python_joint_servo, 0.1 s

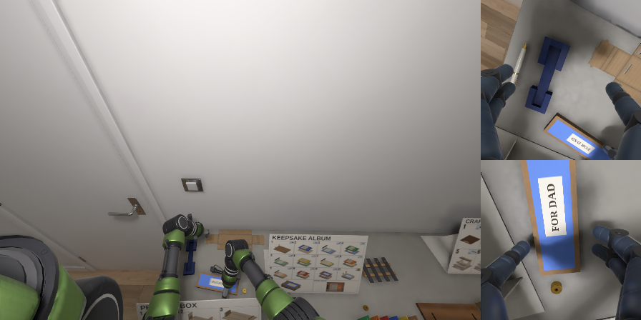R joints -43 20 48 30 -93 31, 358 134 44, 3 18 -98, 100 4 4, 74, tips 0 -46 146, 12 45 147, -12 45 147. L joints 19 -2 90 32 -74 93, 483 327 120, 8 20 -98, 52 -84 -12, 110, tips 0 64 145, 12 -63 147, -12 -63 147. Torso joints 831. Base. Camera 115 18 1043, 72 15 -67, 20 -98 0
right.servo_j([-0.750, 0.342, 0.838, 0.529, -1.618, 0.547])
right.gripper.move(0.074)
right.move_thumb(0.000, -0.046, 0.146)
right.move_index(0.012, 0.045, 0.147)
right.move_middle(-0.012, 0.045, 0.147)
left.servo_j([0.338, -0.034, 1.572, 0.550, -1.290, 1.626])
left.gripper.move(0.110)
left.move_thumb(0.000, 0.064, 0.145)
left.move_index(0.012, -0.063, 0.147)
left.move_middle(-0.012, -0.063, 0.147)
torso.move(0.831)
base.move(0.000, 0.000, 0.000)

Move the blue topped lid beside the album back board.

right.servo_j([-0.761, 0.396, 0.689, 0.535, -1.541, 0.507])
right.gripper.move(0.069)
right.move_thumb(0.000, -0.043, 0.146)
right.move_index(0.012, 0.043, 0.147)
right.move_middle(-0.012, 0.043, 0.147)
left.servo_j([0.338, -0.033, 1.571, 0.550, -1.289, 1.626])
left.move_thumb(0.000, 0.064, 0.146)
